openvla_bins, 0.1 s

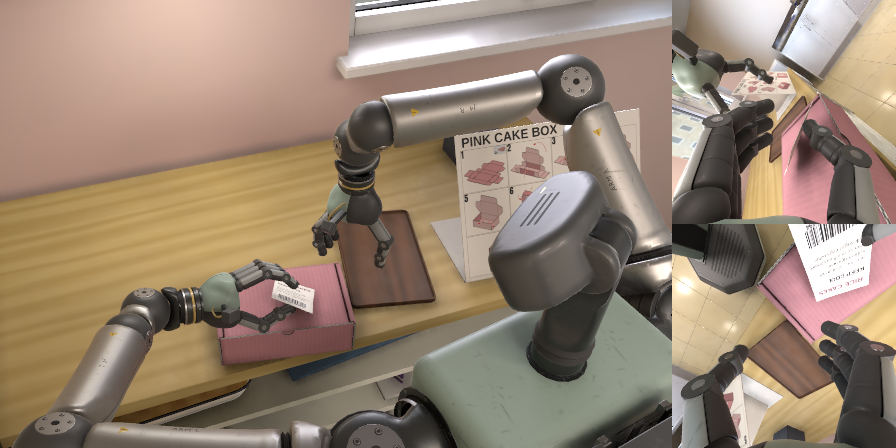R 31 46 1271, -1 75 66, -88 -32 35, 83, tips 0 -51 145, 23 50 147, 0 49 147, -23 49 146. L -87 117 1222, 93 -10 36, 1 97 25, 34, tips 0 31 145, 23 -20 147, 0 -20 147, -23 -20 147. Base. Camera 1920, 3 -75 -67

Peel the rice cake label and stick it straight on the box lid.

128 128 128 128 128 128 168 128 128 128 128 128 128 128 128 128 128 128 128 130 123 134 133 127 127 51 128 127 128 128 128 128 128 128 128 128 128 128 128 128 128
